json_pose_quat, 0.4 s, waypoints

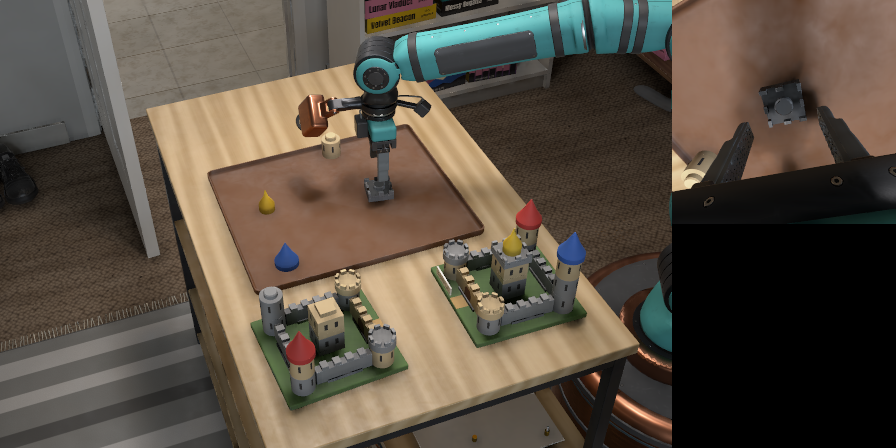R 670 -262 79, 0 0 -100, 11 99 0, 68. Camera 1100 1084 1165, -18 -73 -66, -96 27 -4
{"arm": {"position": [0.670, -0.262, 0.079], "rotation": [0.001, -0.057, -0.998, 0.000], "gripper": 0.068}}

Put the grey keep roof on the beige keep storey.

{"arm": {"position": [0.671, -0.262, 0.020]}}
